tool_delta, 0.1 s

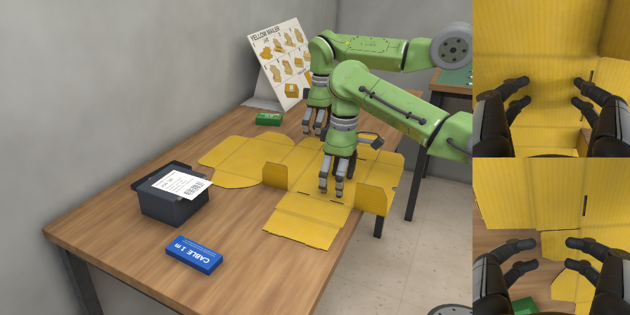R 222 485 1002, -4 100 -8, -50 -9 -86, 40, tips 18 -28 130, 18 28 131, -18 28 131, -18 -28 131. L 222 495 750, 0 100 1, -51 1 -86, 69, tips 18 43 146, 18 -42 145, -18 -42 145, -18 43 145. Base. Camera 512, -2 48 87, 100 5 0

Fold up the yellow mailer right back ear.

R498499522500500500501t500500500i500500500m500500500r500500500 L502502516499502500505t500500500i500496502m500496501r500500501 B500500500
